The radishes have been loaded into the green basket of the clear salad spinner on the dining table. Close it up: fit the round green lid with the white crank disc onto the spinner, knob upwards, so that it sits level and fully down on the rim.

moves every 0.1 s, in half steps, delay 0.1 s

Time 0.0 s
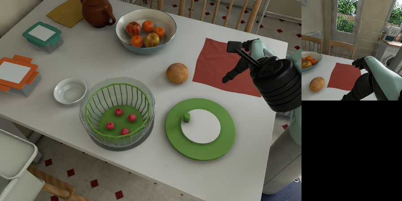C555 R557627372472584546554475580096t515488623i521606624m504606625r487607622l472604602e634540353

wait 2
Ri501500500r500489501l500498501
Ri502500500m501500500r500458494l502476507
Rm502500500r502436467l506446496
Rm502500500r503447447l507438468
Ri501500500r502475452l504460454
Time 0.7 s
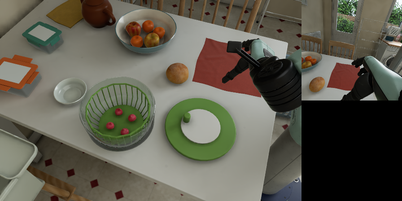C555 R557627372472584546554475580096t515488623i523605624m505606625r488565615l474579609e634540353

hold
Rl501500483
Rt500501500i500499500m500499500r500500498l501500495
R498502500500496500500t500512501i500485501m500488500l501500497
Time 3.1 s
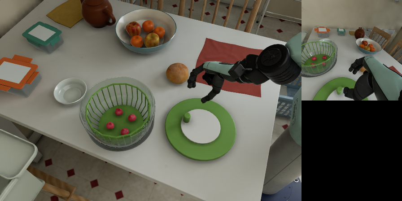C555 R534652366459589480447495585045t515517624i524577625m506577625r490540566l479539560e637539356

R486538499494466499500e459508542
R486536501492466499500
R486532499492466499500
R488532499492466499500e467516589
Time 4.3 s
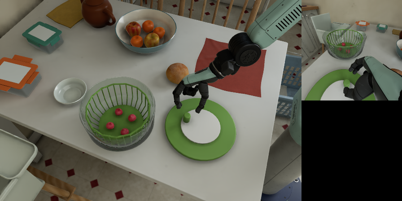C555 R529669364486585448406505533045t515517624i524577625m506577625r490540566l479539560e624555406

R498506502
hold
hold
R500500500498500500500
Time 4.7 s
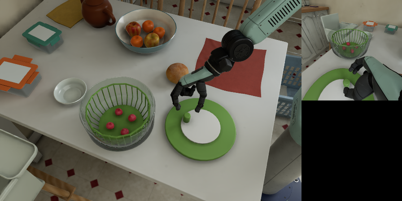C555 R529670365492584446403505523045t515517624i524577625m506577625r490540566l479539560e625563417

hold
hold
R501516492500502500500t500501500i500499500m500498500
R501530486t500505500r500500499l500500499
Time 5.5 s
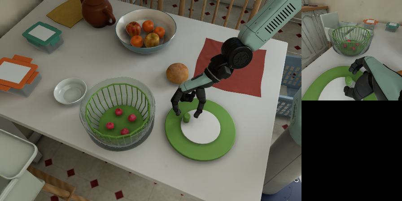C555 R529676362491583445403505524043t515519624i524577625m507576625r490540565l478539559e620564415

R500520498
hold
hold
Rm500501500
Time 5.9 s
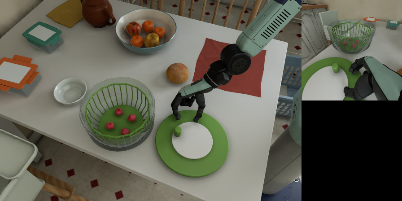C555 R529680362491583445403505525042t515518624i524576625m507575625r490540566l478539559e616565415

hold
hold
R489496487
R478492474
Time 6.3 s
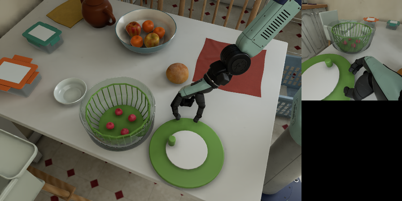C555 R529680362490583445403505525043t515518624i524576625m507576625r490540566l478539559e616565415

R460488453
R449486438
R448488430498498500500
R454494432
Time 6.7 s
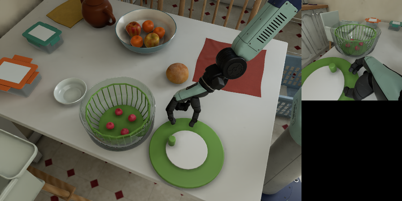C555 R524679355491583445403506525043t515518624i524576625m507576625r490540566l478539559e610563408

R469504440
R480510448
R487512461
R492510473
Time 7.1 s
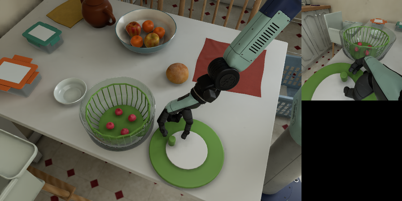C555 R517679345491583444403506524043t515518624i524576625m507576625r490540566l478539559e602563399

R495506484
hold
hold
hold
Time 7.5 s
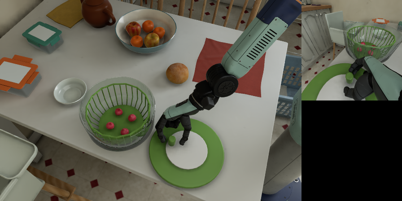C555 R516680341491583445403506524043t515518624i524576625m507576625r490540566l478539559e599563396

Rt500504500i500496500m500495500
hold
Rt500504500i500496500m500495500
Rt500504500i500496500m500495500
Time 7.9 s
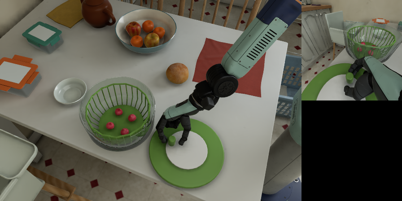C555 R516680341491583445403506524036t515521624i524572625m507572625r490540566l478539559e599563395

Ri500496500m500495500
Rt500503500i500496500m500495500
Rt500503500i500496500m500495500
Rt500504500i500496500m500495500
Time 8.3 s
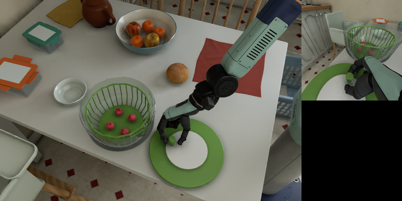C555 R516680341491583445403506524028t515524624i524568625m507566625r490540566l478539559e599563395

Ri500496500m499500500
Rt500504500i500496500m500502500
Rt500504500i500496500
Rt500499500i500496500
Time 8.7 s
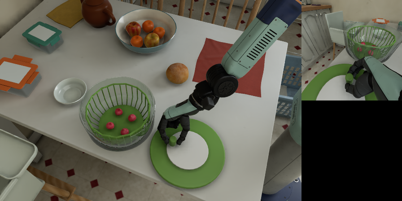C555 R516680341491583445403506524022t515528624i524563625m506566625r490540566l478539559e599563395

Rt500504499i500499499m500497499r500500499
Rt501514496i499494498m499492497r500500497l501501498
Rt502524492i498491497m499488496
Rt502524491i498488496m499490496r500500497l501501497
R502498500t503524492i498488496m500490496r500500497
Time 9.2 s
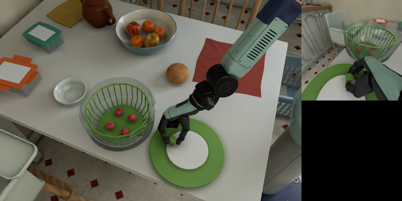C555 R516680341491583445403506524017t515530624i524562625m506563624r490540564l479540558e599563395

R506486498i498487496m500490496r500500497l500500498
R512468495r500500497l500500498
R515438493r500500497l500500498
R517410493
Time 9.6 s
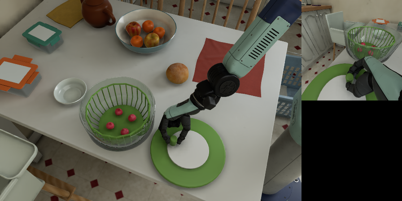C555 R517678340491583445403505524017t514531624i523562625m506563624r490540561l479540555e600561395

R514384495m499489496r500501497l500501498
R510372495
R500366500
R490368505t506524491r500501499l500501498
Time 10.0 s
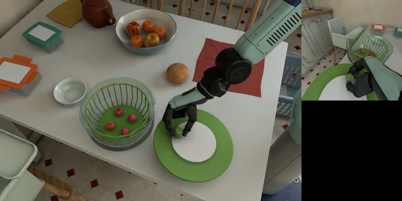C555 R519661340490583445403505525016t513531624i523562625m506563625r490541558l478541553e614552392

R465380515e551486510
R440398527e514504519
R411430540500500498500t506524491r499501499e470522531
R392462549
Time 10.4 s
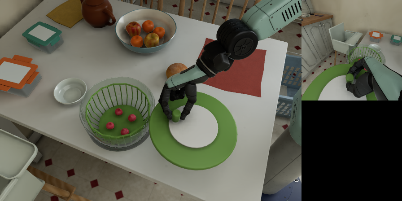C555 R515641341491583445403505524016t513531624i523562625m505562625r490541557l478542551e624548392

R380490552
R378506554
R376512555
R376516557
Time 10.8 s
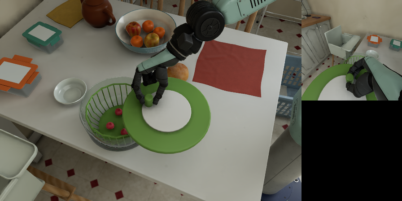C555 R496636350492583445403506524016t514531624i523562625m505562625r490542556l478542551e612556398

R378518556502500500500e408576522
R384520554e409580518
R396522547e419576511
R413524539e430568504
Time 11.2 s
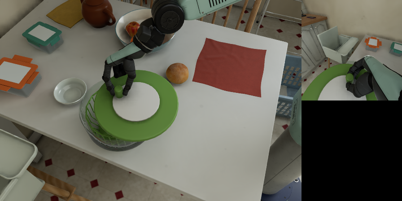C555 R475639359492583445403506524016t514531624i523562625m505562625r489542556l478542551e597568402

R436524527500502500500e448554500
R457522518
R479514510t507523491i498487495r500501500
hold
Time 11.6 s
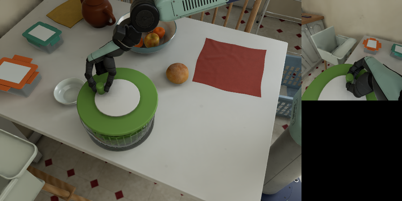C555 R463643365492583446403507524016t514531624i523562625m505562625r489542556l478542551e587579403

R498502502
hold
hold
R500498500500500498500
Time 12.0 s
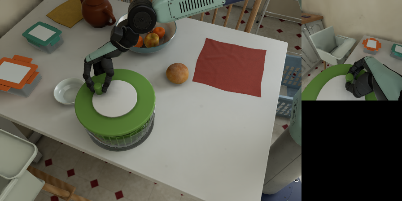C555 R462644365492583446403506524017t515530624i523562625m505562625r490543556l478542551e586580403

hold
R500498500
hold
R500502500500500502500
R500506500500500504500
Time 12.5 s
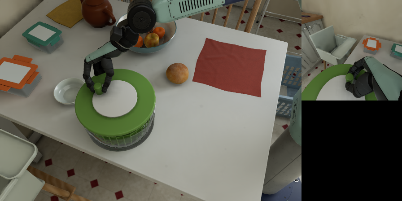C555 R462644365492584446403507524017t515530624i523562625m505562625r490543556l478542551e586580403

R500512500501500506500
R502516500501500506500t504524492
R502518502501500506500
R502516502
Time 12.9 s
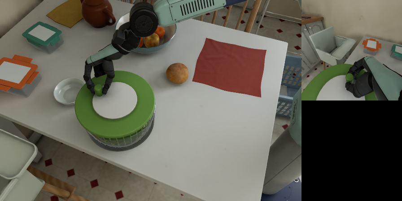C555 R462646365489583446403503524017t515530624i523562625m505562625r490543556l478542551e586580404

R500512500
hold
R500502500
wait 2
Rt502512497i499494498m500495498
R502502498t499500500i500499500m500499500
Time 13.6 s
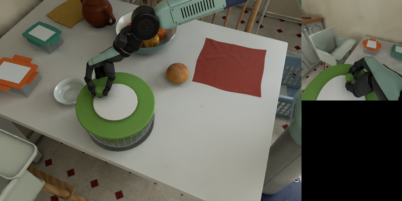C555 R462648365488583446403502524017t515530624i523562625m505562625r490543556l478542551e586581405

R506502498t500498500i500502500m500502500
R508500495t500497500i500503500m500504500
R510500495m500503500
R510500495
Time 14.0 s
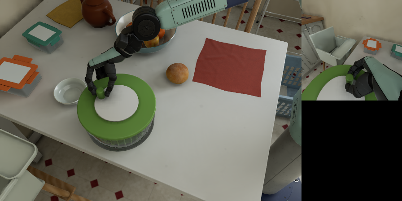C555 R462648365488583446403502524022t515527624i523565625m505564625r490543556l478542551e586580405

R512500497
R510500497
hold
Rm500498499
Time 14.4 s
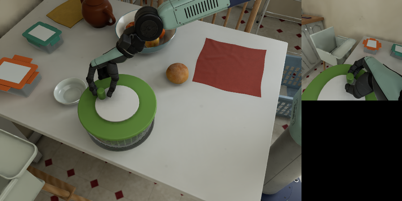C555 R464648364488583446403502525026t515526624i523567626m505567625r490543556l478542551e588579405

R504502498i499497499m500497499
hold
Ri499496499m500496499
Ri500496499
R502496500t500488500i500510500m500511500r500498504l500499501
R502484502t500476500i500526499m500523500r500499503l501498505
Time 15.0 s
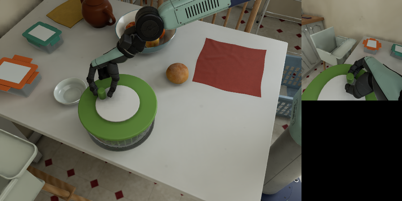C555 R464648364488583446403502525026t515526624i523567625m505567625r490543556l478542551e588578405

R504462504t500474500i500533498m501530499r501497504l500498504
R507436509i501522499r500499505l501498506
R519414512i501506500m501508500
R537398515t501498500i501497501r500500504l501500504e550454502
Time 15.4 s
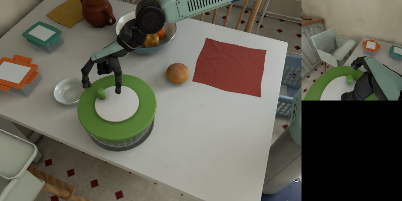C555 R465641365488583446403502525082t514500625i523599624m506596624r490540562l478539556e590576404

R553398516i500496501l500500502e565446505
R563412513r500500502e571446506
R561432511m500499500l500500501
R549452508
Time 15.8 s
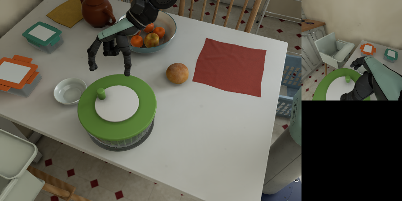C555 R474625367488583446403502525081t515499625i524595625m506595625r490540565l478539559e599568404

R533468505
hold
hold
hold
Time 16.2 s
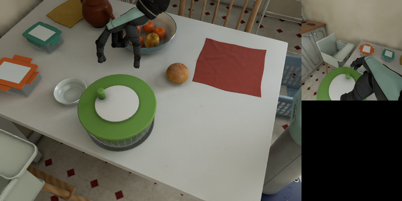C555 R479620368488583446403502525080t515499625i524594625m506594625r490540566l478539560e606563405

hold
hold
hold
hold
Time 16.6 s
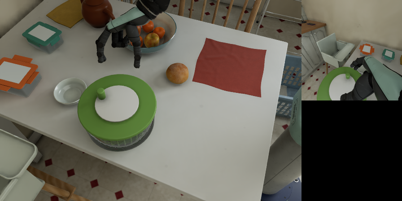C555 R479620368488583446403502524080t515499625i524594625m506594625r490540566l478539560e607563405

hold
hold
hold
hold
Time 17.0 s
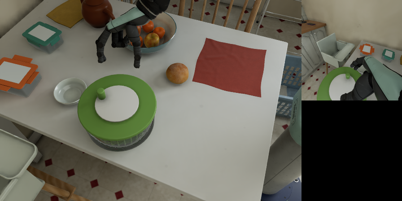C555 R479620368488583446403502524080t515499625i524594625m506594625r490540566l478539560e607563405

done
